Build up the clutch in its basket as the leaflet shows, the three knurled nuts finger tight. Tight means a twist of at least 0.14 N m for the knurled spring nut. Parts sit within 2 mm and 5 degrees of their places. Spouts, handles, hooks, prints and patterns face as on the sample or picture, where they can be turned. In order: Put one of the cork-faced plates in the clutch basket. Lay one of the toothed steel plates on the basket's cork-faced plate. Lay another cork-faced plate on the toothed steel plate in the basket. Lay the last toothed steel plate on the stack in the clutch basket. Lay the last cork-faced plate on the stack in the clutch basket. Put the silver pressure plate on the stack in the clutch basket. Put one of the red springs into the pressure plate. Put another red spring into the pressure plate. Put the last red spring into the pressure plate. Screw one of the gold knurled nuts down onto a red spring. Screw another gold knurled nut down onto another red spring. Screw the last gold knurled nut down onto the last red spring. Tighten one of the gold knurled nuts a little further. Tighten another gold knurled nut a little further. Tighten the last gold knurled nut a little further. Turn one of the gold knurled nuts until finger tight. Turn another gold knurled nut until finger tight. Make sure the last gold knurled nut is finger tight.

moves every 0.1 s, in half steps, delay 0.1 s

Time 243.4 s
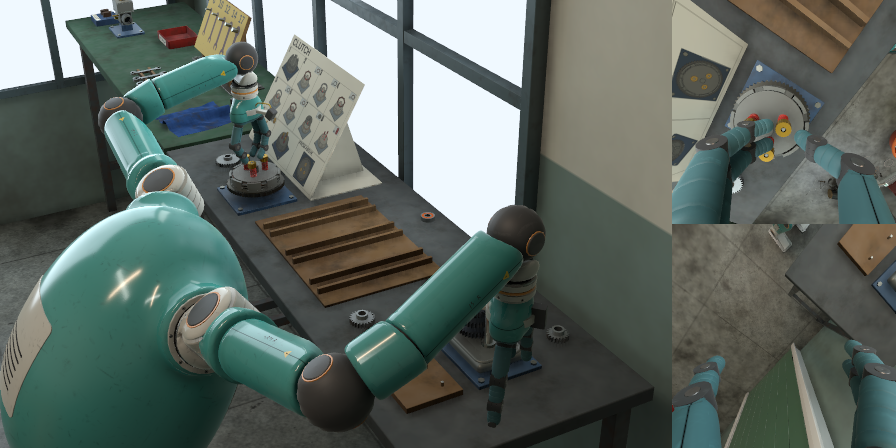C529 R551708522500600501537499593126t500425646i512574647m488574647e494682487 L441734770500600500448500415023t500520645i512480646m488481646e378694733

L507498511500406500500e511492504
L508500509500406500500e511494504
L509500512500406500500e511494504
L507500511500406500500e510494503
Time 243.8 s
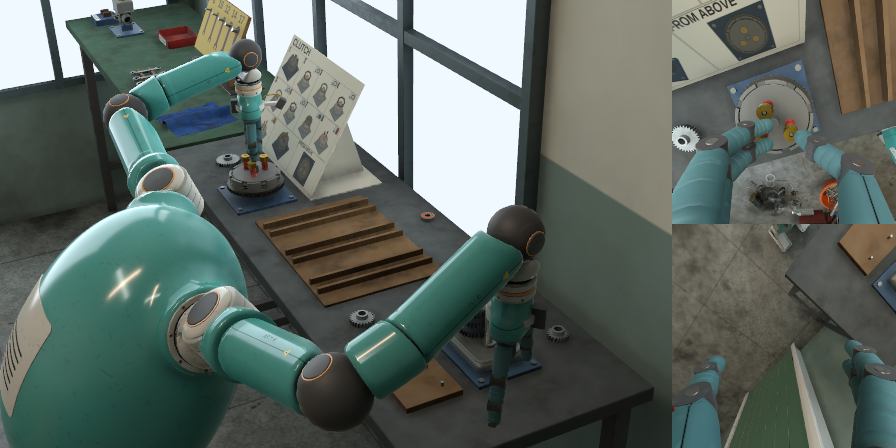C529 R551708522500600501537499593126t500425646i512574647m488574647e493681487 L443734773500600500515500401023t500520645i512480646m488481646e380693734

L507500511500406500500e510496503
L508500509500406500500
L508500509500406500500
L508500509500404500500
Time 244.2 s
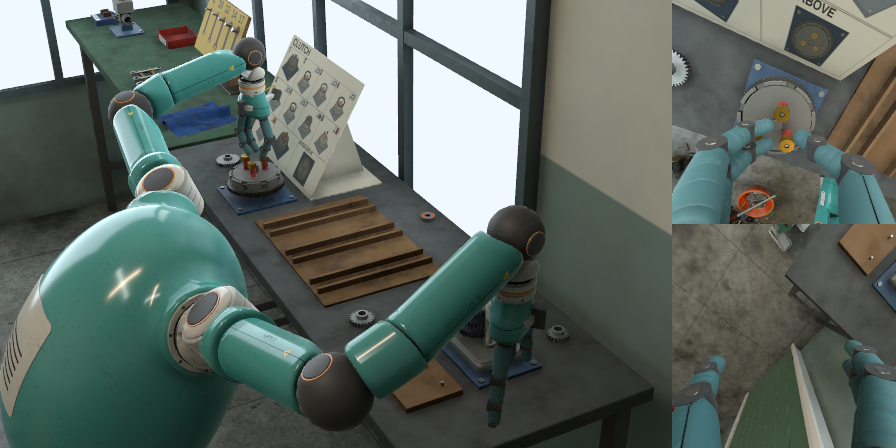C529 R551708522500600501537499593126t500425646i512574647m488574647e493681487 L444733775500600500576500435023t500520645i512480646m488481646e383692735

L508500509501404498500
L507500511500406500500e510500503
L507502511500410500500e511502504
L508510509500426500500e510500503
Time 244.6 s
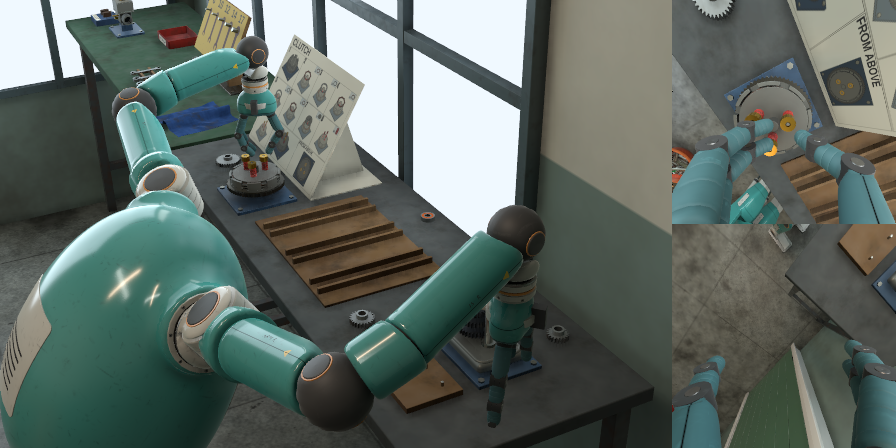C529 R551708522500600501537499593126t500425646i512574647m488574647e493681487 L446733777500600500600500501023t500520645i512480646m488481646e385690736

L507518508500446500500
L504520505500470500500
L501520503
hold
